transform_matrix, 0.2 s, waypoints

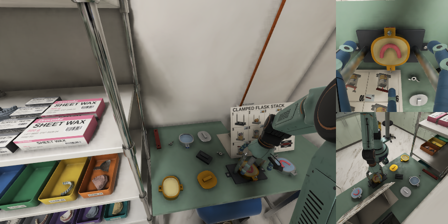R 338 -263 94, 3 -2 -100, 52 85 0, 137, tips 0 -77 147, 66 38 147, -66 38 147. Base. Camera 59 195 663, 79 -13 -60, -16 -99 0
matrix: -0.851 0.524 0.032 0.338 0.524 0.852 -0.017 -0.263 -0.036 0.002 -0.999 0.094; gripper: 0.137; thumb: 0.000 -0.077 0.147; index: 0.066 0.038 0.147; middle: -0.066 0.038 0.147
base: 0.000 0.000 0.000

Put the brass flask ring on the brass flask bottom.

matrix: -0.786 0.604 0.136 0.332 0.597 0.797 -0.089 -0.243 -0.162 0.012 -0.987 0.148; index: 0.067 0.038 0.147; middle: -0.067 0.039 0.147
